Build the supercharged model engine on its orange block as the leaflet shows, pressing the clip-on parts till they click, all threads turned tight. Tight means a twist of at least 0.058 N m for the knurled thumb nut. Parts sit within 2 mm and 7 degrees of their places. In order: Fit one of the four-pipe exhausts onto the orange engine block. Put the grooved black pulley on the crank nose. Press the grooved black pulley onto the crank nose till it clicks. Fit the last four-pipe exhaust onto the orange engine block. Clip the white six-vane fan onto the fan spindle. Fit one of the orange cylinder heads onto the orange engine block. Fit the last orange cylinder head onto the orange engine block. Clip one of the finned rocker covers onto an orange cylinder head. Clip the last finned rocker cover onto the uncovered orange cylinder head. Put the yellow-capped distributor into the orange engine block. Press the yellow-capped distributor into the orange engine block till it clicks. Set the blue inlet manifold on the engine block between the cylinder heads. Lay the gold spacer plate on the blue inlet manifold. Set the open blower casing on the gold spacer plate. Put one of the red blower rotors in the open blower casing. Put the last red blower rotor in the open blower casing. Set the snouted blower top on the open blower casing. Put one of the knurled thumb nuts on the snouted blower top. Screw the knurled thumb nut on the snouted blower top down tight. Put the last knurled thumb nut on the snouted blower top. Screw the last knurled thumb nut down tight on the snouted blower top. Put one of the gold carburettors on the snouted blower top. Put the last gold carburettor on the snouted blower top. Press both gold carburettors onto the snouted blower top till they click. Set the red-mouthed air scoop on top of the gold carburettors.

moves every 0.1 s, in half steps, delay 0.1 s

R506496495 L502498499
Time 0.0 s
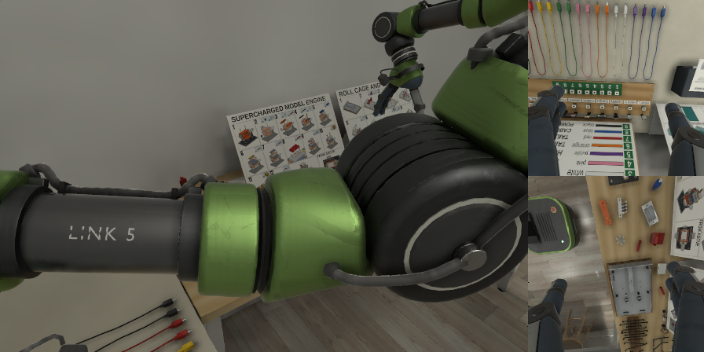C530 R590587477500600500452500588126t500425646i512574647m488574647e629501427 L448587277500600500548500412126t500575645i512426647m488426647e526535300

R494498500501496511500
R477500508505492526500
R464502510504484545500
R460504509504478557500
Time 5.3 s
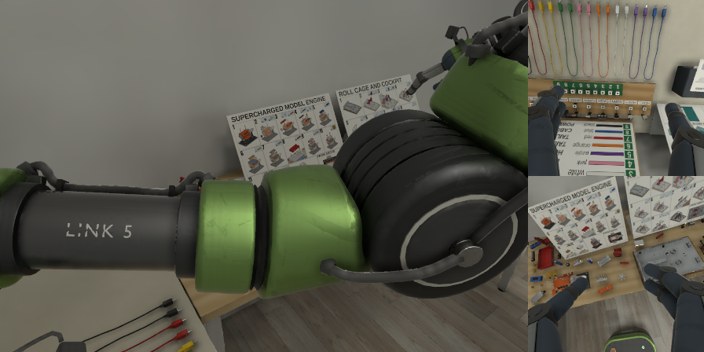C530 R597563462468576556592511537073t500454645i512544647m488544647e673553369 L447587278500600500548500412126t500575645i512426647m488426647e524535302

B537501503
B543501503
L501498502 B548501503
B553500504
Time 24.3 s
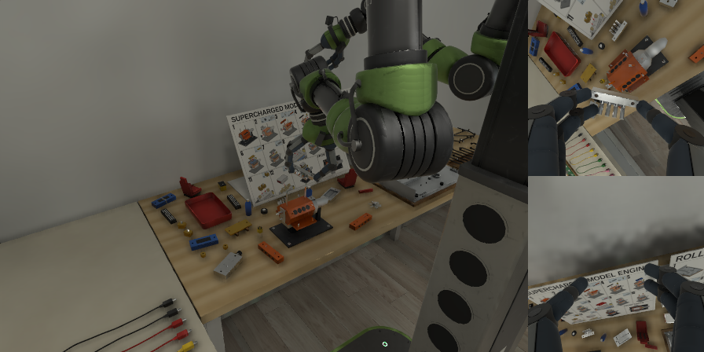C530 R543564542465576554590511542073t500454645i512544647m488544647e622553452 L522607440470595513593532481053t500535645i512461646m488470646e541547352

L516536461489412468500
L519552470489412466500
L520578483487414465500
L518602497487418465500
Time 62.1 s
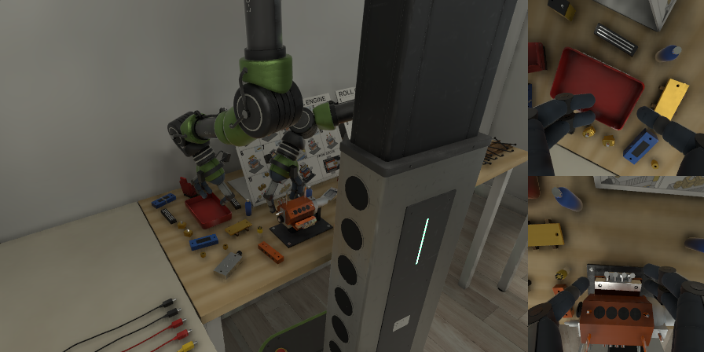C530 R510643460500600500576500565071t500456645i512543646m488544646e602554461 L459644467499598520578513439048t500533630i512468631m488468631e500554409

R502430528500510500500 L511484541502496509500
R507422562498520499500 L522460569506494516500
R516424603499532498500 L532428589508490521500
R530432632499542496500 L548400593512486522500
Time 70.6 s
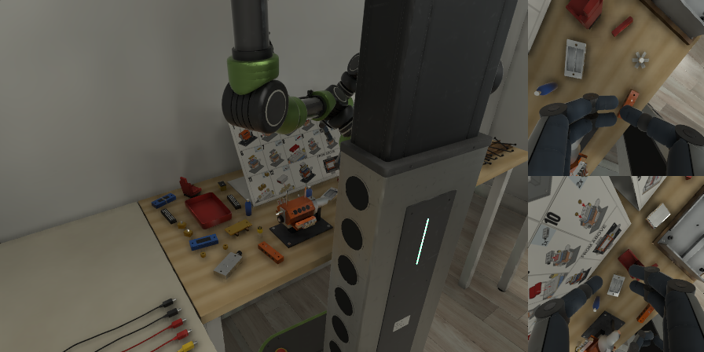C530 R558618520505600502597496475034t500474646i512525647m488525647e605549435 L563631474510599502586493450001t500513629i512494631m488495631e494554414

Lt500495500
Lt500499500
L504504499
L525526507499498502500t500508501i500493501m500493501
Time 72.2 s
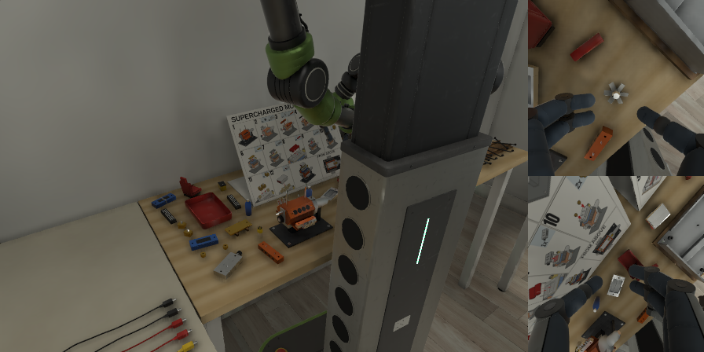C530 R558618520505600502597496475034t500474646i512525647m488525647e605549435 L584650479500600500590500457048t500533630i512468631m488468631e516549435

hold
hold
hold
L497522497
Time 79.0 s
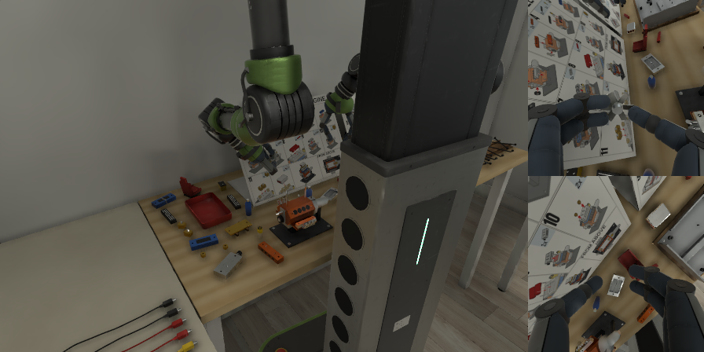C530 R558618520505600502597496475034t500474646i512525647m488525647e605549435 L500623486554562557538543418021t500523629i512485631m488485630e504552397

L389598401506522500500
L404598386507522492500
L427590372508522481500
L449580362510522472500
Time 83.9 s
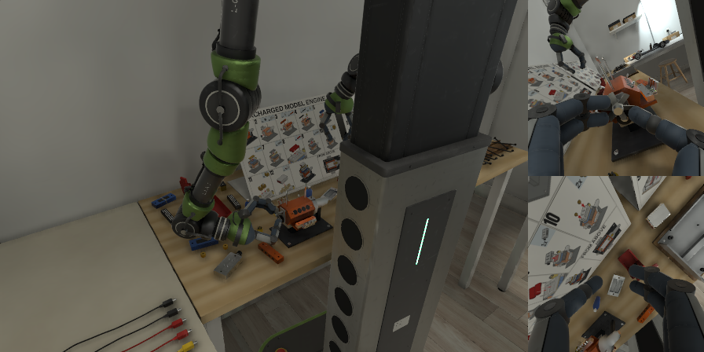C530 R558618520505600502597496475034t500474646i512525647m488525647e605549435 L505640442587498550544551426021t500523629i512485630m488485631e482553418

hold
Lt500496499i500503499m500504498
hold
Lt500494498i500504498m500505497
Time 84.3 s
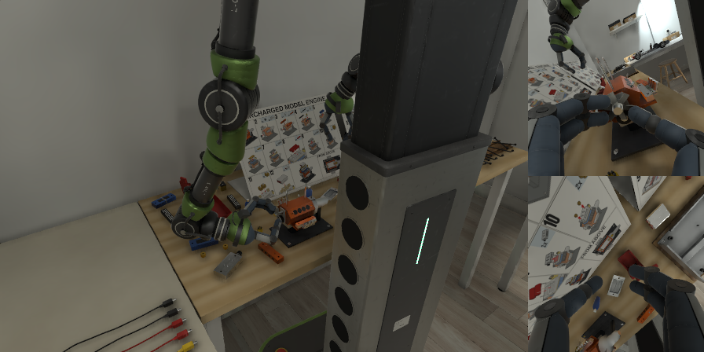C530 R558618520505600502597496475034t500474646i512525647m488525647e605549435 L504640442587498550544551426021t500523629i512485630m488485631e481553418

Lt500495498m500504497
Lt500498499i500501499m500501499
Lt500501500i500499500m500499500
Lt500503500i500497500m500497500
Lt500504500i500496500m500496500
Lt500505500i500495500m500495500
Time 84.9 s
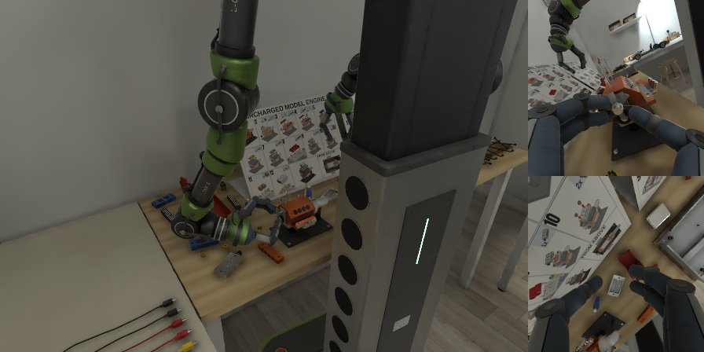C530 R558618520505600502597496475034t500474646i512525647m488525647e605549435 L504640442587497549544551426023t500524629i512484631m488484632e481553418

Lt500508500i500488499m500488499
Lt500504500i500490500
Lt500501500
hold
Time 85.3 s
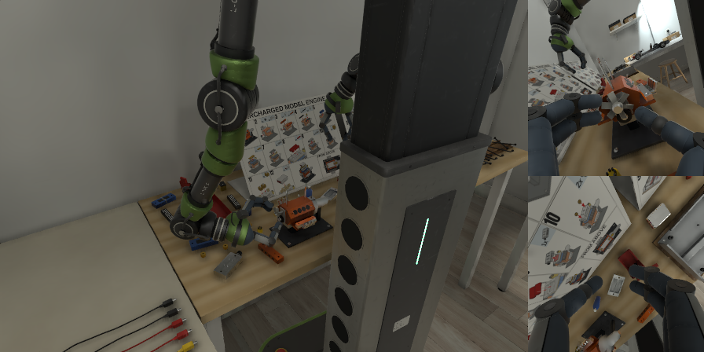C530 R558618520505600502597496475034t500474646i512525647m488525647e605549435 L504640441587498550544551426040t500531629i512474631m488474631e481553418

hold
hold
L499500498
L490500493
L479500486
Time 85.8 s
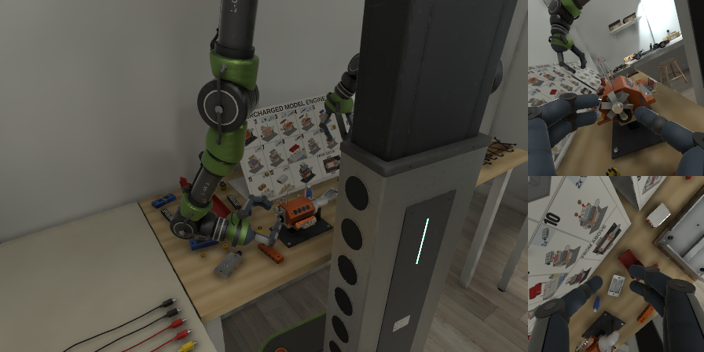C530 R558618520505600502597496475034t500474646i512525647m488525647e605549435 L504640441587498550544551426042t500530629i512472631m488471631e481553418

L472500481
L471500479
L475498484
L486498490
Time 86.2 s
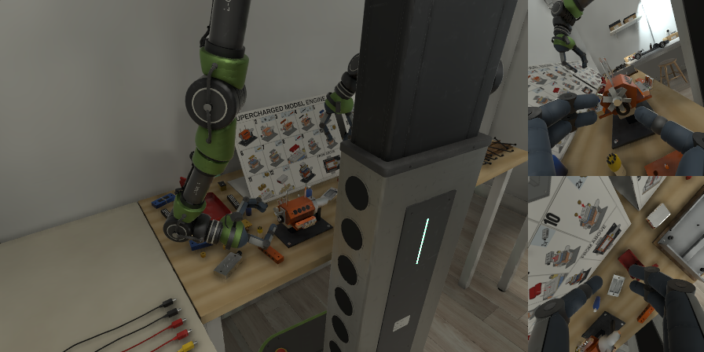C530 R558618520505600502597496475034t500474646i512525647m488525647e605549435 L500640439587497550544551426042t500530629i512472631m488471631e475552418

hold
hold
hold
hold
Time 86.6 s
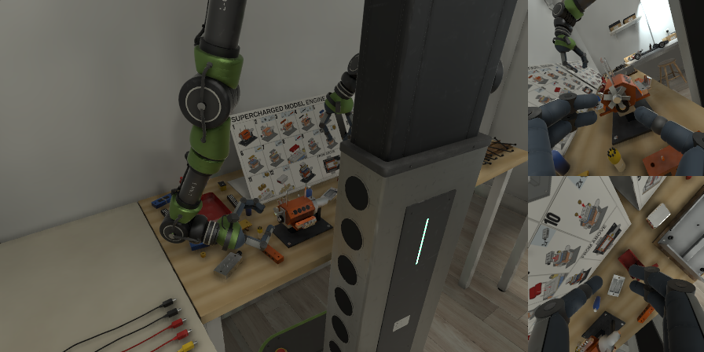C530 R558618520505600502597496475034t500474646i512525647m488525647e605549435 L498640438587498550544551426042t500530629i512472631m488471631e472551418

hold
Lt500502502i500498502m500498502
Lt500512511i500488510m500489510
Lt500528517i500472516m500473516
Lt500537513i500467513m500467513
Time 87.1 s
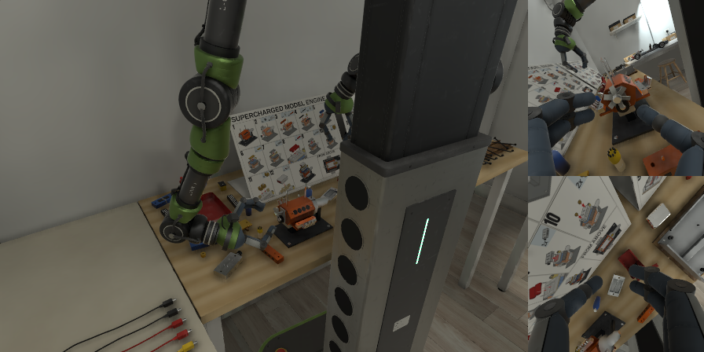C530 R558618520505600502597496475034t500474646i512525647m488525647e605549435 L498640438587498550544551426069t500544641i512458642m488458642e472551418

Lt500530505i500473506m500473506
hold
Lt500507499i500490499m500490499
hold
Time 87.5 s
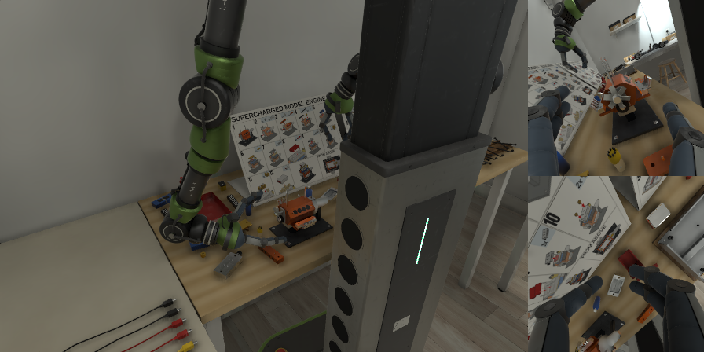C530 R558618520505600502597496475034t500474646i512525647m488525647e605549435 L498640438587498550544551426126t500574646i512430647m488429647e472551418

hold
L494486500525510501500t500491500i500509500m500509500
L485472500552520501500t500488500i500512500m500512500
L477462500574528503500t500489500i500511500m500511500
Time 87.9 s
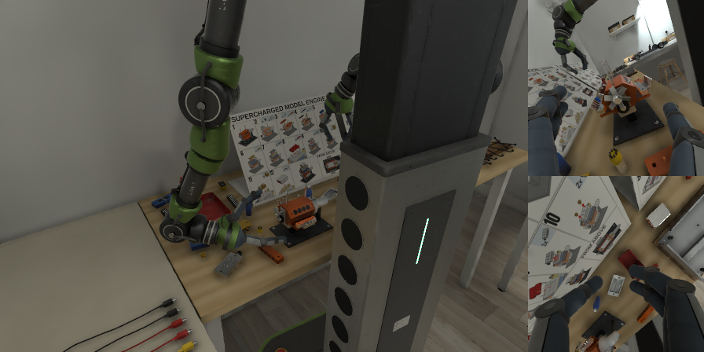C530 R558618520505600502597496475034t500474646i512525647m488525647e605549435 L498639438588495548542555428121t500570646i512432647m488432647e472551418

L471458500582532503500t500490499i500510499m500510499
L467462507586532504500t500489500i500511500m500511500
L462464516588530505500t500489500i500511500m500511500
L458466538590526507500t500488500i500512500m500512500
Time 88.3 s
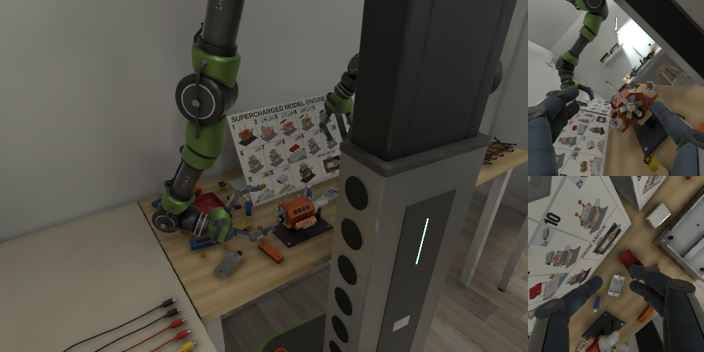C530 R558618520505600502597496475034t500474646i512525647m488525647e605549435 L493632438594480527531582452093t500556646i512446647m488446647e470551421

L459468563587518509500t500489500i500512500m500511500
L471466598579506509500t500489500i500512500m500511500
L492464627565496505500t500489500i500512500m500512500
L524464645537486501500t500488500i500512500m500512500
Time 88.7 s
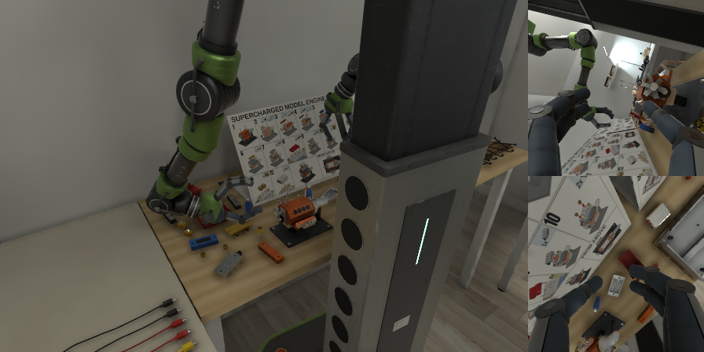C530 R558618520505600502597496475034t500474646i512525647m488525647e605549435 L488627448597477507524597491065t500542646i512460647m488459647e470550425

L554466649506482493500t500488500i500512500m500512500
L583474643472476490500t500497499i500503499m500503499
L602482634446472486500t500486497i500511498m500511498
L615492619425472484500t500497500i500501500m500502500
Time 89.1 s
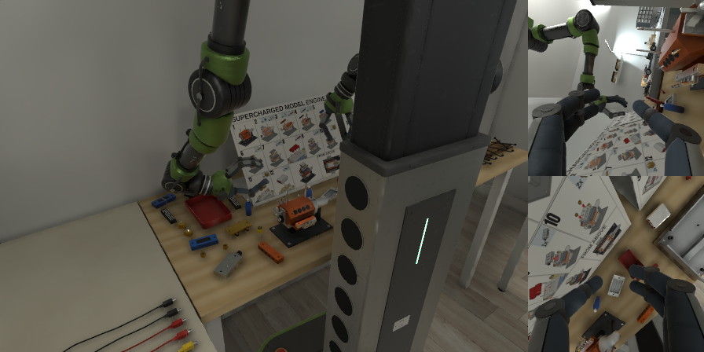C530 R558618520505600502597496475034t500474646i512525647m488525647e605549435 L495623471596474514526596497043t500531645i512471646m488470646e475551430

L622500604415472485500t500488497i500509498m500509498
L624506588408476486500t500502501i500500501m500501501
L629512573405480489500t500493498i500506499m500506499
L634516556404486493500t500504502i500498501m500498501
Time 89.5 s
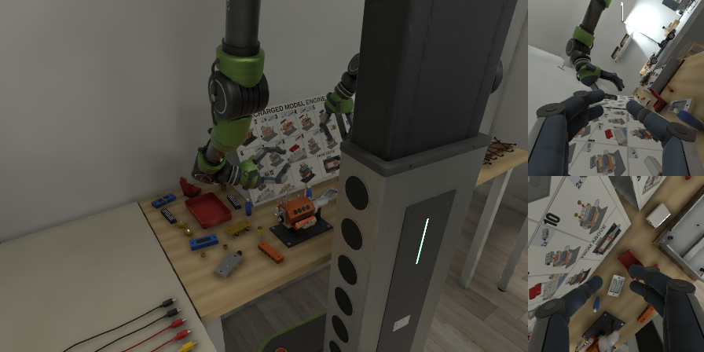C530 R558618520505600502597496475034t500474646i512525647m488525647e605549435 L513622488591478536536585462029t500523644i512477646m488477646e485552429

L638522541404490499500
L632528526404494509500
L622534517407496519500
L609540505408498529500t500501500
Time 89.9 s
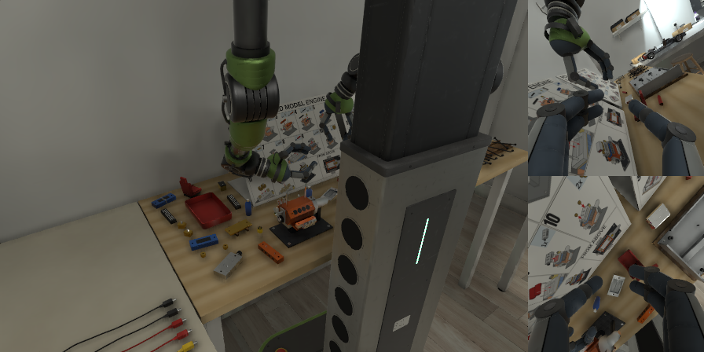C530 R558618520505600502597496475034t500474646i512525647m488525647e605549435 L534626496589499546538557427033t500525646i512476646m488475646e491553425

L598544491412498537500
L588546476416496546500
L582544463420494552500
L573538449424492559500
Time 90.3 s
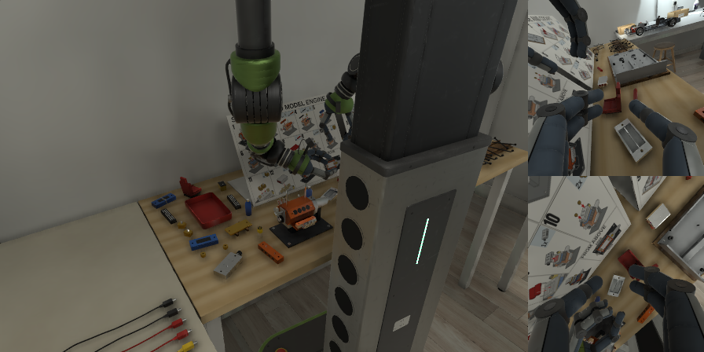C530 R558618520505600502597496475034t500474646i512525647m488525647e605549435 L549633495585536539531525409033t500526646i512476646m488475646e494554423

L566532438431492563500
L557522427438488569500
L548512420444484571500
L542498414449478575500
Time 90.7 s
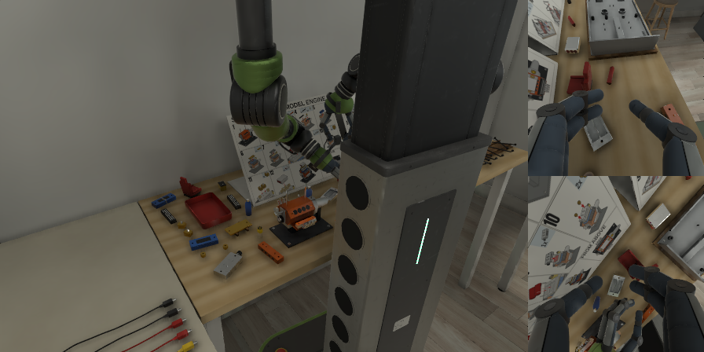C530 R558618520505600502597496475034t500474646i512525647m488525647e605549435 L559639485564574523532502405034t500526646i512476646m488475646e496554419

L536486406455472574500
L532470399460464572500
L527458393465458569500
L524450397472458559500
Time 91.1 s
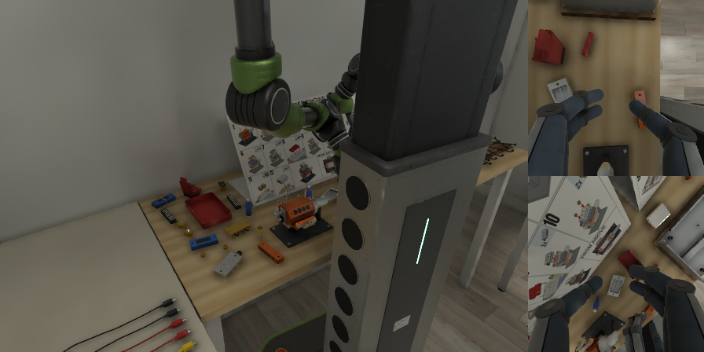C530 R558618520505600502597496475034t500474646i512525647m488525647e605549435 L564637471527596509546495412034t500526646i512476646m488475646e495554416

L519452406478462548500
L513464433487474532500
hold
L501492484496494507500
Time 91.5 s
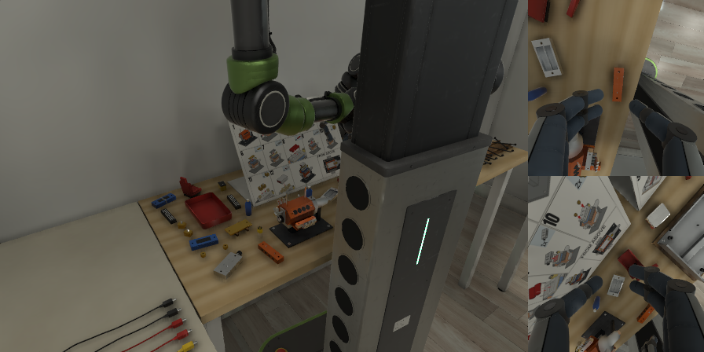C530 R558618520505600502597496475034t500474646i512525647m488525647e605549435 L567631457502600501563500422034t500526646i512476646m488475646e493554414

hold
hold
hold
hold
R501508498e500510500 L501510498e500510500
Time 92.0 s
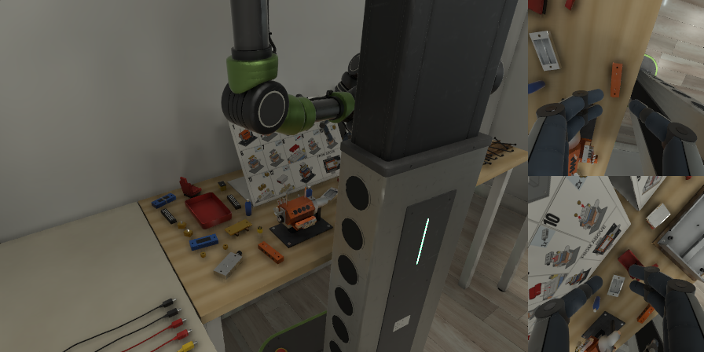C530 R558618520505600502597496475034t500474646i512525647m488525647e605549435 L566630456500600500564500423034t500526646i512476646m488475646e493554414

R501526498e500526500 L501526498e500526500
R501546498e500544500 L501546498e500542500
R498562499e499554502 L500560500e502554501
R498566499e499558502 L500566500e502558501
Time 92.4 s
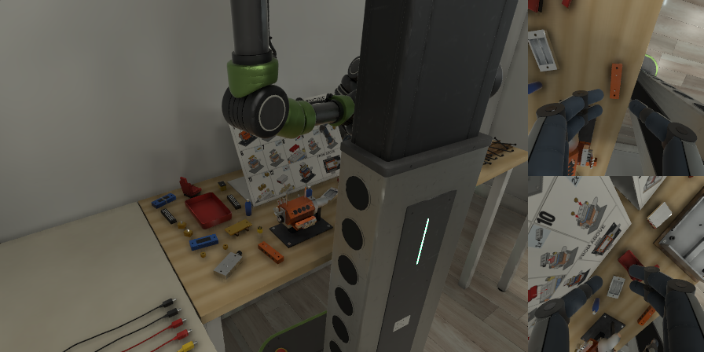C530 R559622520505600502597496475034t500474646i512525647m488525647e605552435 L567634456500600500564500423034t500526646i512476646m488475646e493557414

R498564499e499560502 L500564500e502558501
R501554498e501558498 L498554499e498558499
R501534498e501548498 L499536498e497548497
L499518498
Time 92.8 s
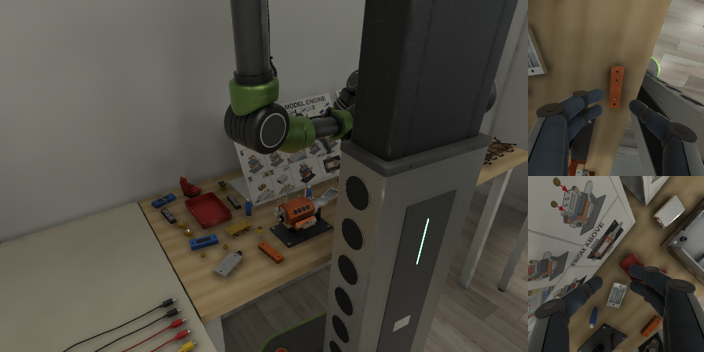C530 R558632520505600502597496475034t500474646i512525647m488525647e605561435 L567643456500600500564500423034t500526646i512476646m488475646e494566414

hold
hold
hold
L502502501
hold
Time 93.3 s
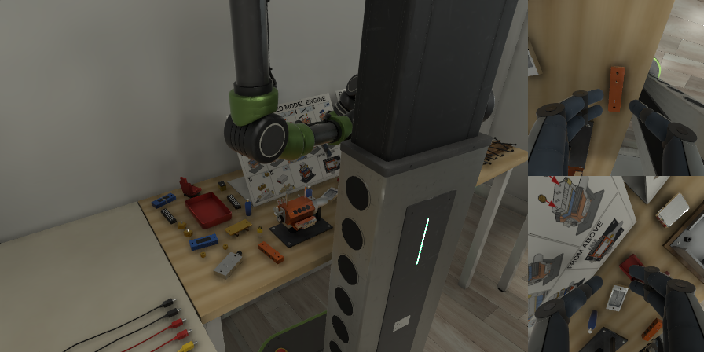C530 R559634520505600502597496475034t500474646i512525647m488525647e605565435 L566646456500600500564500423034t500526646i512476646m488475646e493569413

hold
L502500499
hold
hold
hold
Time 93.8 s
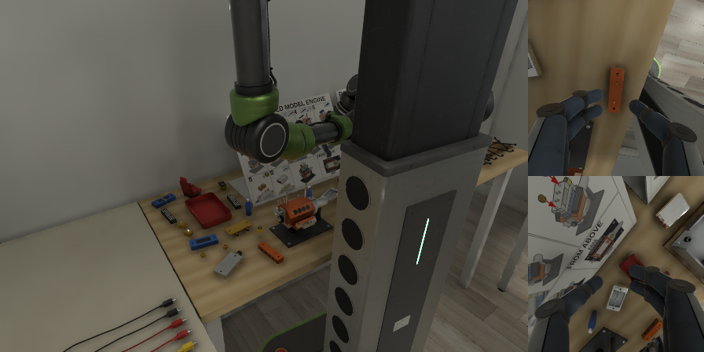C530 R559634520505600502597496475034t500474646i512525647m488525647e605565435 L567646456500600500564500423034t500526646i512476646m488475646e494569414

L498520499502498501500
L496540499
L496554499
L498554499
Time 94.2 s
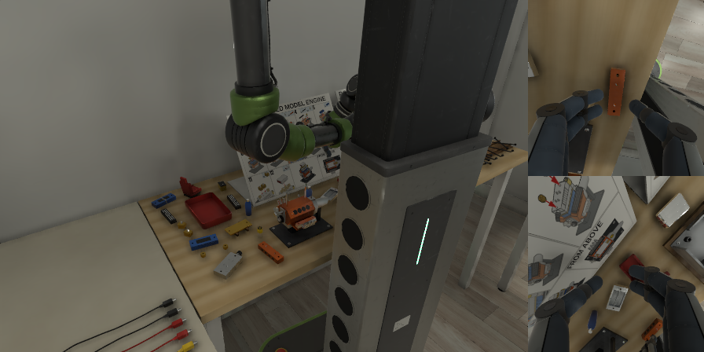C530 R558634520505600502597496475034t500474646i512525647m488525647e605565435 L567649456500600500565500424034t500526646i512476646m488475646e494569414

L499544498
L499532498
L499520498
hold
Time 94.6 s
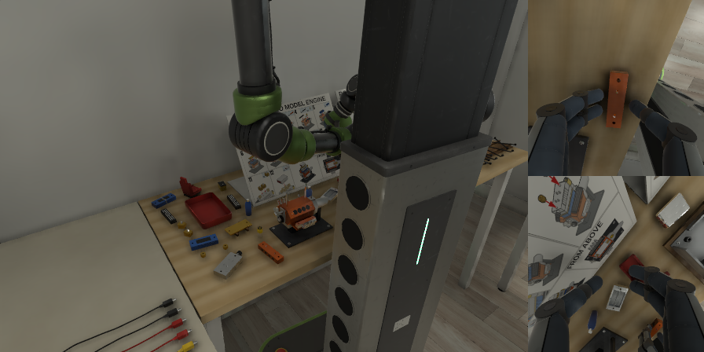C530 R559634520505600502597496475034t500474646i512525647m488525647e605565435 L567656456500600500565501424034t500526646i512476646m488475646e495569415

hold
hold
hold
Lt500491500i500508500m500508500
Lt500488500i500511500m500511500
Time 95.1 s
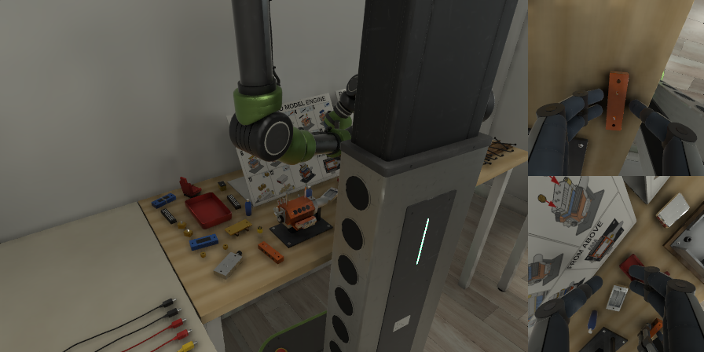C530 R558634520505600502597496475034t500474646i512525647m488525647e605565435 L566657456500600500565501424033t500526646i512476646m488475646e496569416

Lt500489500i500511500m500511500
Lt500493497i500505498m500505498
Lt500483491i500513494m500512494
Lt500474485i500520491m500520491
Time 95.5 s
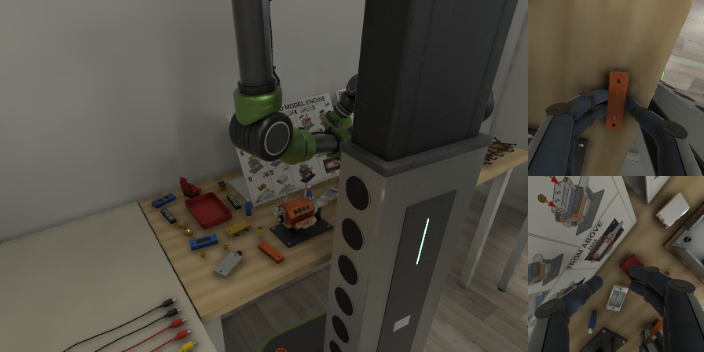C530 R558634520505600502597496475034t500474646i512525647m488525647e605565435 L566657456500600501565501424018t500518646i512483647m488483647e496569416

L500490500t500474486i500521491m500521491
L500472500t500475486i500522490m500522490
L499452510506506495500i500523490
L500436529516520488500m500523490
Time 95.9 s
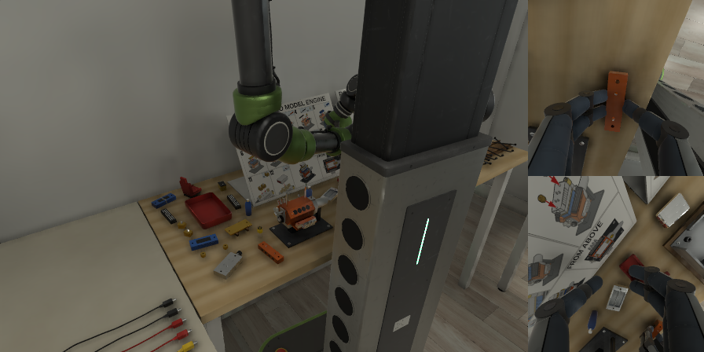C530 R559634520505600502597496475034t500474646i512525647m488525647e605565435 L567655457500600501565501424016t500515644i512483646m488482646e495569415

L499432554529536479500
L499438575539550472500
L498444585546560470500
L496450584551566469500
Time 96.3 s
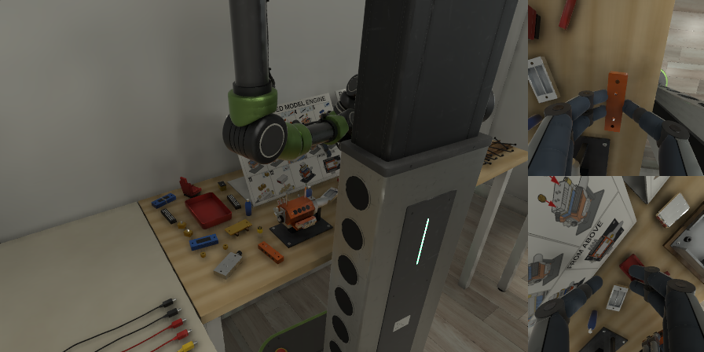C530 R558634520505600502597496475034t500474646i512525647m488525647e605565435 L567645465512598514550506414016t500515643i512483646m488483646e493569413

L495452580555570470500
L493452573554572472500
L492452562553574474500
L489452553552574478500
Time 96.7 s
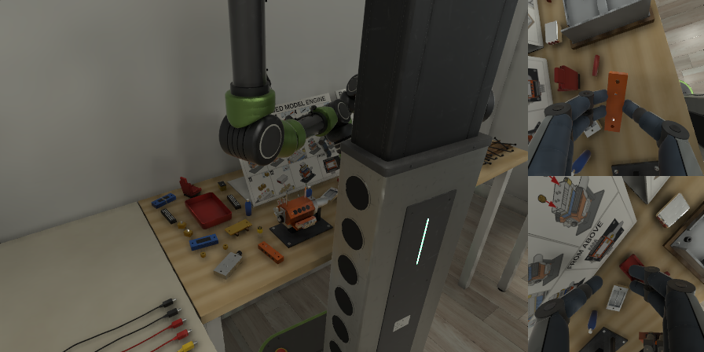C530 R558634520505600502597496475034t500474646i512525647m488525647e605565435 L567637478536588531518526405015t500515643i512483646m488483646e491569410

L488452542552576480500
L482456532551576484500
L477458522548578485500
L471462512548580487500
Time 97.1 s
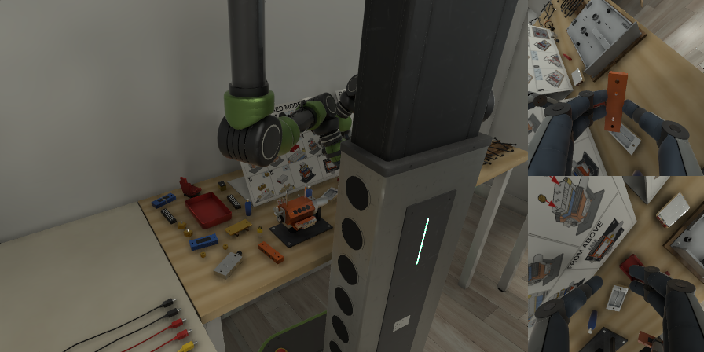C530 R558634520505600502597496475034t500474646i512525647m488525647e605565435 L565630485559573534486551415015t500515643i512483646m488483646e491569408

L466466503545582488500
L460470493545582490500
L452476486542584493500t500476488i500524489
L446482478541584495500
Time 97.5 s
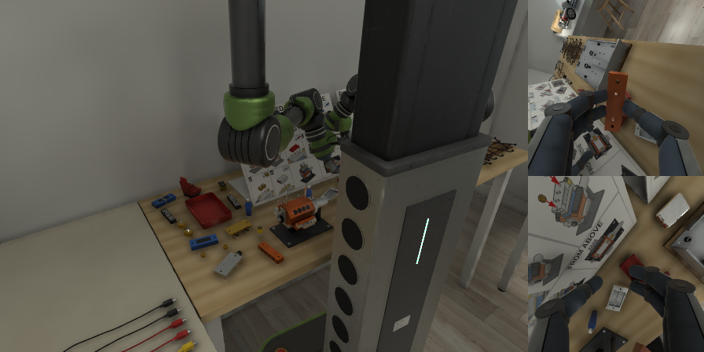C530 R558634520505600502597496475034t500474646i512525647m488525647e605565435 L560625486576562521458570442015t500515643i512483646m488483646e491569406

L438488471538586499500
L429492465535588500500
L420498460533588501500
L412504453530590505500
